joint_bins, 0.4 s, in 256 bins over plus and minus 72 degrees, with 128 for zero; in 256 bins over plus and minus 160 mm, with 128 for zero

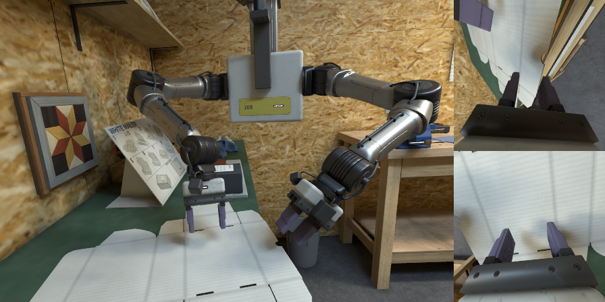R joints 92 20 -121 82 82 -47 46, 623 -87 51, 29 12 -95, 39 -92 0, 60. L joints 76 34 -100 80 109 -31 -130, 628 102 53, 26 -64 -72, -24 68 -69, 36. Torso joints 378. Base. Camera 1114 100 343, -94 -25 -22, -24 97 -6

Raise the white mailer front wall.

128 128 128 128 128 128 128 163 115 129 145 118 143 126 105 98 128 128 128 128
